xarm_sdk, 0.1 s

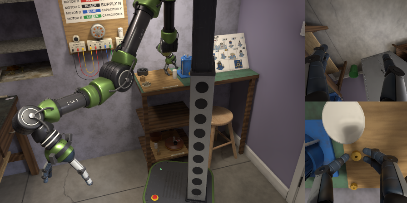R 127 -608 27, 0 0 -100, 87 50 0, 32, tips 0 -25 145, 12 24 146, -12 24 147. L 298 723 209, 0 0 -100, -100 0 0, 126, tips 0 75 145, 12 -74 147, -12 -74 147. Base. Camera -110 1235 806, 19 -85 -49, -98 -19 -5
right.set_servo_cartesian([127.0, -607.7, 26.8, -179.9, 0.0, 120.1])
right.set_gripper_position(216)
right.move_thumb(0.0, -25.1, 145.4)
right.move_index(11.5, 24.0, 146.5)
right.move_middle(-11.5, 24.2, 146.8)
left.set_servo_cartesian([297.6, 723.5, 208.8, 179.9, -0.1, -90.0])
left.set_gripper_position(850)
left.move_thumb(0.0, 75.2, 145.4)
left.move_index(11.5, -74.1, 146.5)
left.move_middle(-11.5, -74.1, 146.5)
base.move(0.0, 0.0, 0.0)

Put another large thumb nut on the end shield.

right.set_servo_cartesian([127.0, -607.8, 26.9, -180.0, 0.0, 120.1])
right.set_gripper_position(105)
right.move_thumb(0.0, -13.1, 145.4)
right.move_index(11.5, 12.0, 146.5)
right.move_middle(-11.5, 12.2, 146.8)
left.set_servo_cartesian([297.6, 723.4, 208.7, 179.9, -0.1, -90.0])
base.move(0.0, 0.2, 0.0)
